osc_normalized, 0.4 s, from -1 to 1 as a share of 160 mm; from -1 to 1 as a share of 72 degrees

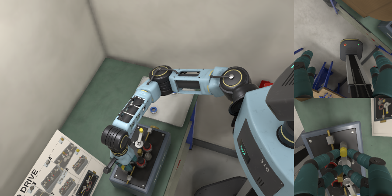R 497 -192 1023, 0 -1 -100, 67 -74 1, 11, tips 18 -12 130, 19 15 131, -19 5 131, -19 -7 130. L 379 163 1217, 0 0 -100, 0 -100 0, 112, tips 19 66 131, 19 -66 131, -19 -66 131, -19 66 131. Base. Camera 419 207 1978, -7 -57 -82, -96 25 -10

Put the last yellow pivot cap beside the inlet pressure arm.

[0.001, -0.001, -0.059, 0.000, 0.000, 0.000, 1.00, 0.000, 0.000, 0.000, 0.000, 0.000, 0.000, 0.000, 0.000, 0.000, 0.000, 0.000, 0.000, 0.000, 0.000, 0.000, 0.000, 0.000, 0.000, -1.00, 0.000, 0.000, 0.000, 0.000, 0.000, 0.000, 0.000, 0.000, 0.000, 0.000, 0.000, 0.000, 0.000, 0.000, 0.000]
